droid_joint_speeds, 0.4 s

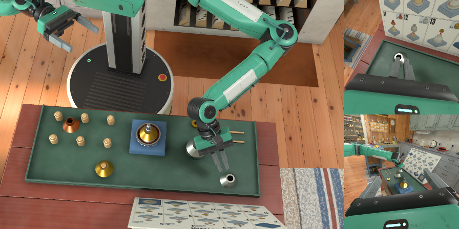R joints 78 45 -75 144 26 -32 -132, 408 39 317, 35 93 -7, 91 -32 25, 110. L joints 60 73 -67 109 -144 83 59, 603 542 86, 46 52 -72, 42 -84 -33, 10. Torso joints 564. Base. Camera 1094 403 1233, -48 -5 -88, -22 97 7

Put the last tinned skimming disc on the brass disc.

[0.00, 0.00, 0.00, 0.00, 0.00, 0.00, 0.00, 0.00, -0.07, -0.02, -0.02, -0.22, -0.10, -0.12, 0.01, 0.90, 0.000, 0.000, 0.000, 0.000]
